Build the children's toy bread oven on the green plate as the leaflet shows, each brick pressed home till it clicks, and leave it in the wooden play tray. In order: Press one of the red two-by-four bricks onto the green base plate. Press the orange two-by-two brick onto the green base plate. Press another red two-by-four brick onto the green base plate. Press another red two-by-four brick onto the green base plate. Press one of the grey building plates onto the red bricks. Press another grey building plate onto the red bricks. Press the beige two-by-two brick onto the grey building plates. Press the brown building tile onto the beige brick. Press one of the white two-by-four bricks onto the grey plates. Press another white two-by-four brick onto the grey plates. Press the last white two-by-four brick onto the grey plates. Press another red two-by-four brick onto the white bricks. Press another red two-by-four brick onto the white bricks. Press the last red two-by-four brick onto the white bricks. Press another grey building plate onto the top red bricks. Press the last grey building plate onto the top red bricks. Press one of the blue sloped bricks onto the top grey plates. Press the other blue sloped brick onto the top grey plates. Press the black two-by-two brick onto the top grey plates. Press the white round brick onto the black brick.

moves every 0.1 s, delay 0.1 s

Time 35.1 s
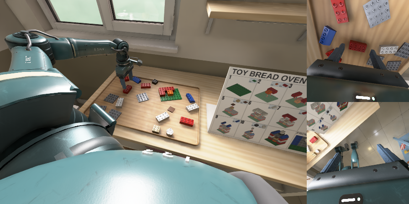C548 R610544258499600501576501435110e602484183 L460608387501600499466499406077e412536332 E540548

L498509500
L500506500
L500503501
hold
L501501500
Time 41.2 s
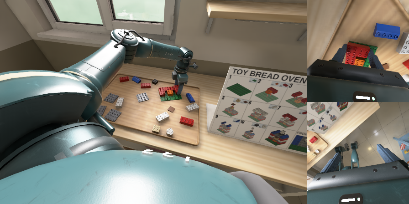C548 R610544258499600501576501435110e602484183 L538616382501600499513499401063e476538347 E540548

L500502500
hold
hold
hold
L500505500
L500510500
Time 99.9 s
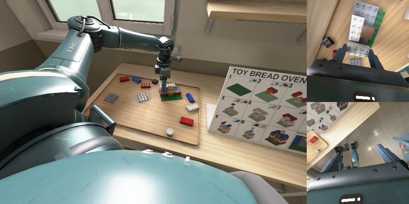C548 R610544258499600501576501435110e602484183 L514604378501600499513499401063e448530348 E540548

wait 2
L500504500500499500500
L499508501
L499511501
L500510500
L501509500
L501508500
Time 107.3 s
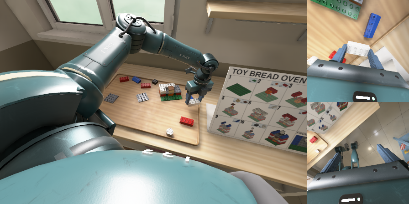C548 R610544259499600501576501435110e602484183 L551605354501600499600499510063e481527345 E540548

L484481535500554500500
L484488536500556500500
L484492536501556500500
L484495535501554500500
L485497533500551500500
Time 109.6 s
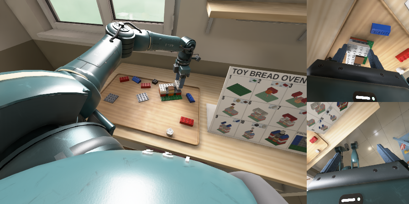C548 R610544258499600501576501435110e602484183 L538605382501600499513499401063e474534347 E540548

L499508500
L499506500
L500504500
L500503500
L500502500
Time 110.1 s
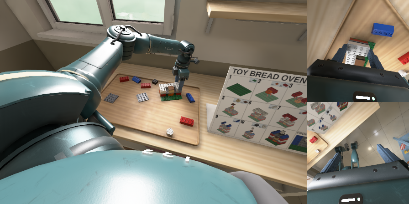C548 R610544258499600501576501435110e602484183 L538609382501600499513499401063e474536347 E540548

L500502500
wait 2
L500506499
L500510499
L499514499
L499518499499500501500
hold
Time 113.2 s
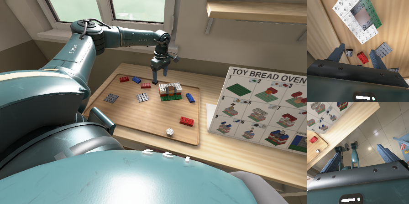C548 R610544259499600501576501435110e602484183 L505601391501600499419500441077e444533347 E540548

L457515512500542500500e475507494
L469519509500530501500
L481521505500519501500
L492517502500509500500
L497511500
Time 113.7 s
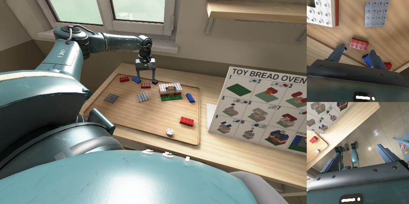C548 R610544258499600501576501435110e602484183 L488609396500600499400500494077e436536345 E540548

L500506500
hold
hold
hold
hold
L500508500
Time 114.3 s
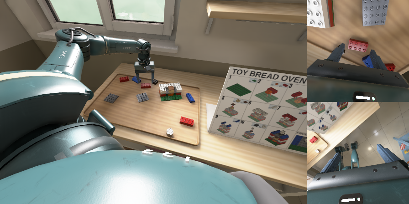C548 R610544258499600501576501435110e602484183 L488611396501600499400501495077e436537345 E540548

L501515500
L500518500
L500515500
L500511499
L500507500
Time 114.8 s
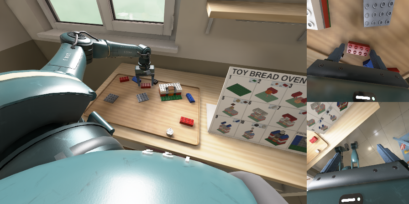C548 R610544258499600501576501435110e602484183 L488619396501600499400501494077e438540346 E540548

hold
hold
hold
L501500499500500500478
hold
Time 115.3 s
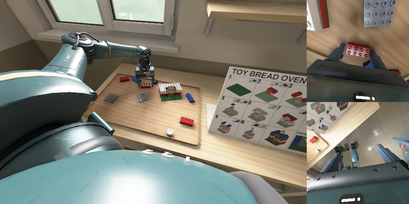C548 R610544258499600501576501435110e602484183 L488619396501600499400501494071e438540346 E540548

L500500500
hold
hold
hold
L500500500500500500490
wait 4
L500488500
L503476499
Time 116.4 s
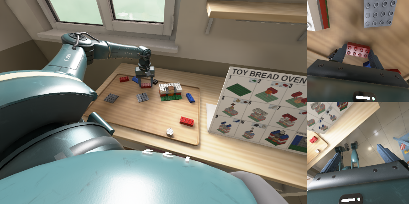C548 R610544258499600501576501435110e602484183 L488619396501600499400501494063e438539346 E540548

L516466496500499500500
L529464491500498501500
L543468487500497500500
L552477485500497500500e531487506
L553487485499497500500
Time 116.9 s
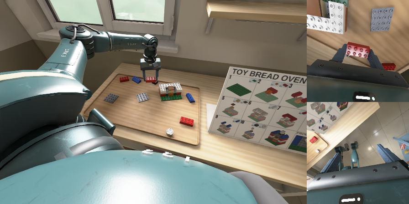C548 R610544259499600501576501435110e602484183 L502603391501600499400501491063e445533347 E540548

L550492486500497500500
L541497487500497500500
L531500490
L521504493500499499500
L512506497
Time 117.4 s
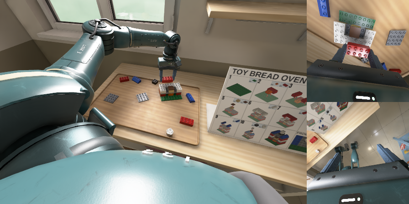C548 R610544258499600501576501435110e602484183 L523600385500600499401500487063e460532349 E540548

L505508499
L501508500
L500506500
L499503500
hold
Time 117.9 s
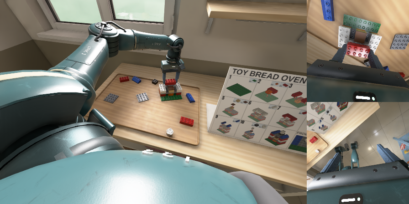C548 R610544258499600501576501435110e602484183 L525604385501600499401501487063e461534349 E540548

hold
L500500500
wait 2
L501501500
L501502500500499500500
L501503500
L500504500
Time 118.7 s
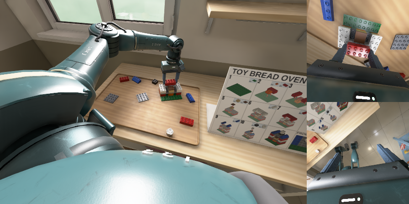C548 R610544258499600501576501435110e602484183 L525604385501600499401501486063e461534349 E540548

hold
L500502499
L500501499
L500501499
L500502500
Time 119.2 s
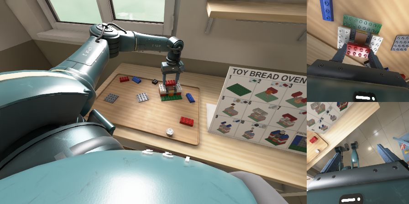C548 R610544258499600501576501435110e602484183 L525605384501600499401501486063e461535349 E540548

L500502500
hold
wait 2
L500506500
L500510500499500501500
L500514500
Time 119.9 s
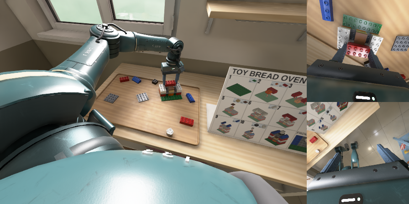C548 R610544259500600501576501435110e602484184 L526606385501600499401501486063e462535349 E540548

L500518499
L499517499
hold
hold
L500508500
L500502500500500500511
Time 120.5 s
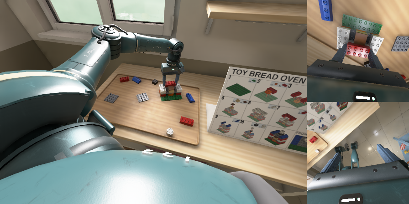C548 R610544259500600501576501435110e602484184 L526607385500600499401500486063e462536349 E540548

L500500500
hold
hold
hold
hold
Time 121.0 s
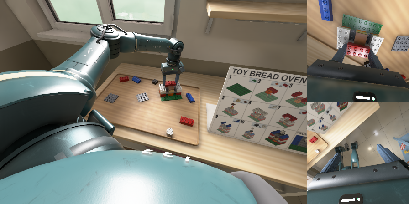C548 R610544258499600501576501435110e602484183 L525607384500600499401500486070e462535349 E540548

hold
hold
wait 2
L500490500
L501480497500501500503
L504475484500504500500
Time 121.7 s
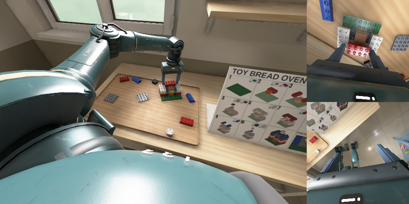C548 R610544258499600501576501435110e602484183 L525603384500600499401500486076e461534349 E540548

L509478469500508500500
L513484455500511500500e495487499
L516490445499513500500e499489499
L517496440499514500500e504491499
L518501438499515500500
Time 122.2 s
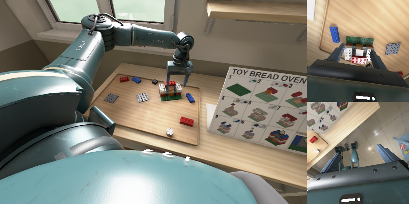C548 R610544259499600501576501435110e602484183 L532595361500600499400500506077e459528348 E540548

L518506439500515500500
L517510440499514500500
L515516445499513500500
L513522452499512500500
L509527466500509500500
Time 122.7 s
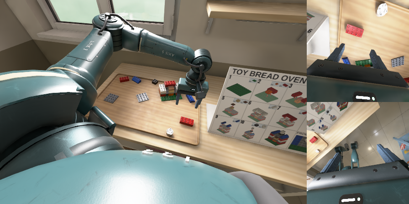C548 R610544259499600501576501435110e602484183 L540602332500600499405500530077e469529348 E540548

L506528480500505499500
L502522492
L501514497
L500506500
L500503500
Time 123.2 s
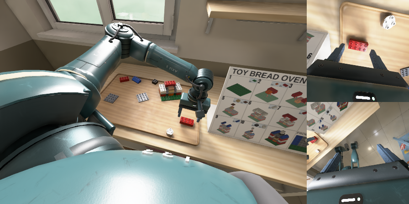C548 R610544258499600501576501435110e602484183 L542611326501600499406501534077e473534348 E540548

hold
hold
hold
L500507501
L499514501
L499517501
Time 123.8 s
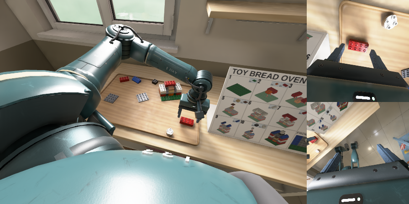C548 R610544258499600501576501435110e602484183 L541614326500600499406501534077e474536348 E540548

L500515501e504504499
L500511500
L501506500
L500503500
L500501500
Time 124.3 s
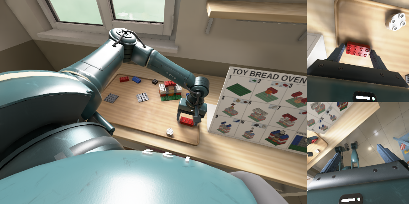C548 R610544258499600501576501435110e602484183 L542619327501600499406501534077e475538347 E540548

hold
L500500500500500500478
hold
hold
hold
hold
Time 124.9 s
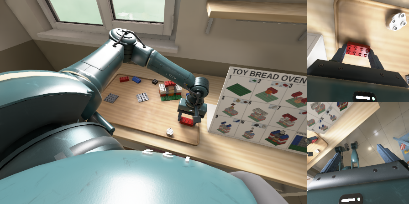C548 R610544258499600501576501435110e602484183 L542619327501600499406501534063e475538347 E540548

hold
L500488500500500500490
L499475503500497500500
L493463514500484500500
L485460527499469501500
L479465538499457501500
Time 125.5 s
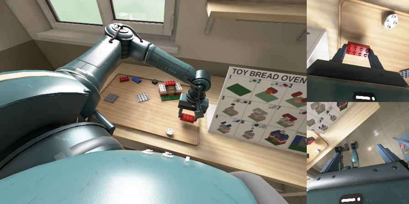C548 R610544259499600501576501435110e602484183 L540608330501600500402501520063e468531348 E540548

L476474545500450501500
L475482547500447501500e470490499
L475486548500446501500
L474490548500446501500
L474494547501446501500
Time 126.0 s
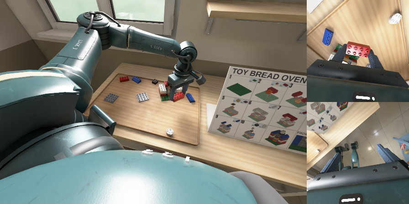C548 R610544258499600501576501435110e602484183 L527597353500600498424499435063e453527348 E540548

L476496545501448501500
L478498542501452501500e488498498
L481500535500460500500
L485502528500468500500
L489505518500478500500
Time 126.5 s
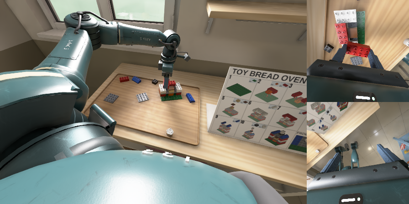C548 R610544259500600501576501435110e602484183 L516596374501600499498499400063e447528347 E540548

L494506511501487501500
L497508505
L500508501500499500500
L501506500
hold
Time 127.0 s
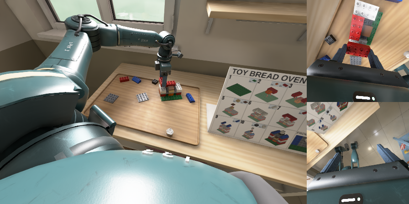C548 R610544258499600501576501435110e602484183 L513599378500600499515499401063e447530347 E540548

L500501500
hold
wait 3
L500503500
L499507501
L499510501
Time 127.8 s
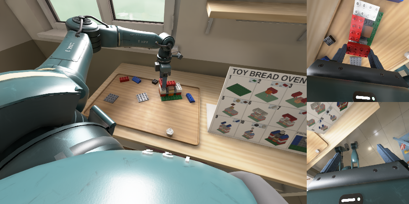C548 R610544258499600501576501435110e602484183 L513601379500600499514499401063e447530348 E540548

L500510500
L501509500
L501508500
L501506501
L501504500
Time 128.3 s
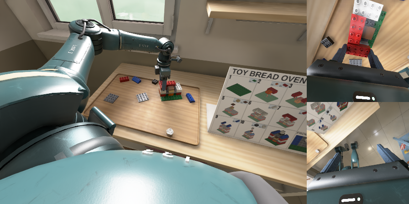C548 R610544258499600501576501435110e602484183 L514605379500600499514499401063e448532348 E540548

L500503500
hold
L500502500
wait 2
L500506500
L500510500
L499514500
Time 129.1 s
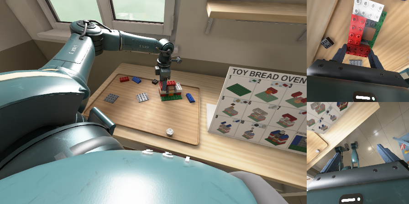C548 R610544259500600501576501435110e602484184 L514606379500600499514499401063e449533348 E540548

L499518499
L499516499499500501500
hold
hold
L499508500
L500501500499500500511
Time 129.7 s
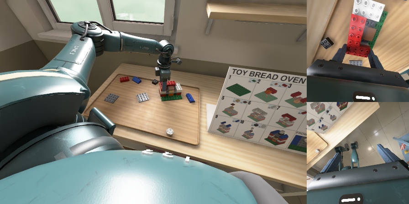C548 R610544259500600501576501435110e602484184 L514607380501600500514500401063e449533349 E540548

L500500500
hold
hold
hold
L500500500
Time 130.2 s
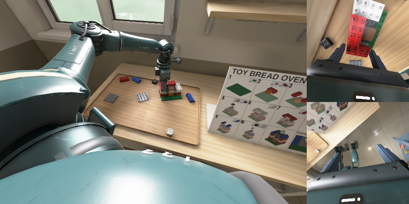C548 R610544259499600501576501435110e602484183 L514607379501600499514499401074e448533348 E540548

hold
hold
L500490500
L497480502500502500503
L486476508500509500500e488489497
